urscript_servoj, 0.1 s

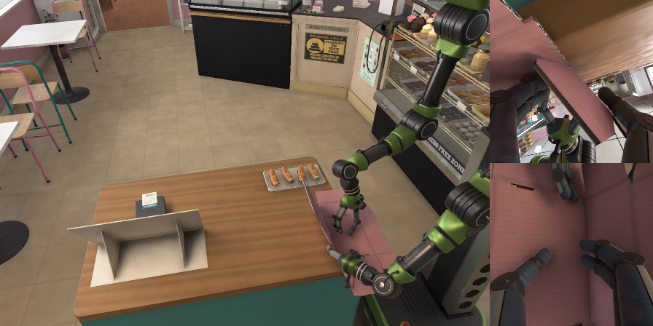R joints -15 3 75 26 -90 -5, 472 -7 38, 37 51 -78, 90 1 44, 36, tips 0 -35 149, 12 18 146, -12 18 147. L joints 11 20 26 -80 68 -82, 516 87 34, -3 -87 -49, 90 -24 37, 61, tips 0 43 146, 12 -30 145, -12 -40 147. Torso joints 781. Base. Camera 943 877 1123, -9 -78 -62, -99 15 -4
servoj([-0.2667, 0.0480, 1.3170, 0.4606, -1.5665, -0.0919]) # right
rq_move(183) # right
set_thumb([0.000, -0.035, 0.149]) # right
set_index([0.012, 0.018, 0.146]) # right
set_middle([-0.012, 0.018, 0.147]) # right
servoj([0.2006, 0.3501, 0.4538, -1.3917, 1.1866, -1.4232]) # left
rq_move(131) # left
set_thumb([0.000, 0.043, 0.146]) # left
set_index([0.012, -0.030, 0.145]) # left
set_middle([-0.012, -0.040, 0.147]) # left
set_torso([0.781])
set_base([0.000, 0.000, 0.0000])

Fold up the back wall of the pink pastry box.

servoj([-0.2591, 0.0923, 1.2398, 0.4630, -1.5486, -0.1102]) # right
rq_move(170) # right
set_thumb([0.000, -0.037, 0.149]) # right
set_index([0.012, 0.017, 0.147]) # right
set_middle([-0.012, 0.018, 0.146]) # right
servoj([0.2018, 0.3766, 0.4005, -1.3836, 1.1936, -1.4479]) # left
rq_move(89) # left
set_thumb([0.000, 0.050, 0.146]) # left
set_index([0.012, -0.052, 0.146]) # left
set_middle([-0.012, -0.046, 0.147]) # left
set_base([0.000, 0.000, 0.0002])
